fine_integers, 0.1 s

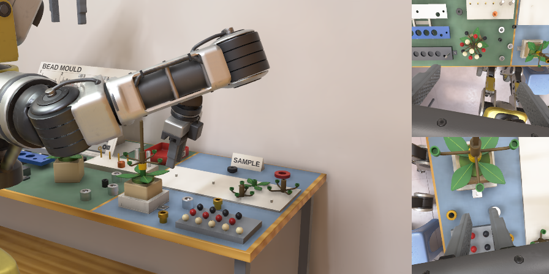R 427 -81 130, 2 31 -95, 93 33 13, 26. L 400 280 442, 0 0 -100, 0 -100 0, 110. Base. Camera -400 -930 527, 71 65 -28, 67 -74 0
42668,-8086,12992,-16809,-24320,-4047,2608,39969,27984,44193,-31415,5,-19,11000,0,0,0

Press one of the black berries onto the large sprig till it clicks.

43263,-9373,12317,-15174,-25964,-3160,2608,39979,27976,44187,-31415,5,-9,11000,7,13,1
